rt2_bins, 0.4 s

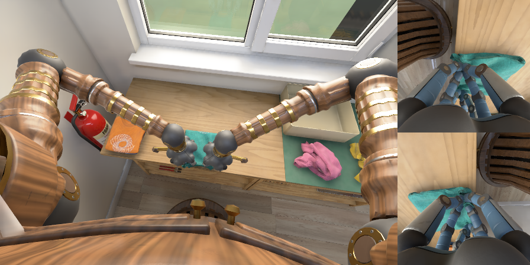R 390 -15 885, 9 9 -99, -64 77 1, 2, tips 0 -9 179, 13 -1 180, 0 13 180, -12 1 181. L 382 114 889, 8 -9 -99, 59 81 -3, 2, tips 0 5 178, 11 -2 181, -3 -16 180, -9 -4 180. Base. Camera 101 11 1709, 46 7 -88, 15 -99 0

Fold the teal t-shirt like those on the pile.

0 126 128 123 127 128 128 255 128 128 128 128 128 128 128 128 128 128 128 128 127 128 123 129 127 126 255 128 128 128 128 128 128 128 128 128 128 128 128 128 128 128
